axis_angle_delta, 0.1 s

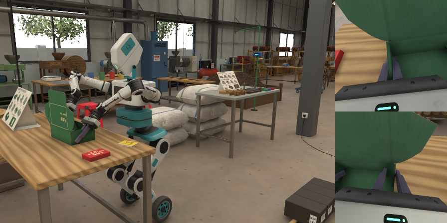R 600 -124 77, 67 10 -73, 0 -99 -14, 32. L 596 118 24, 75 0 -66, 0 -100 0, 9. Base. Camera 1410 1633 556, -72 -67 -21, -68 73 0

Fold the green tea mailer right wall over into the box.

right position: 0.3 -0.1 -2.1; rotation: -0.68 -0.73 -0.06 7.5; gripper: 2.9
left position: 0.1 0.1 -0.6; rotation: 0.15 -0.99 -0.02 2.2; gripper: 0.9
base: 0.0 0.0 0.0
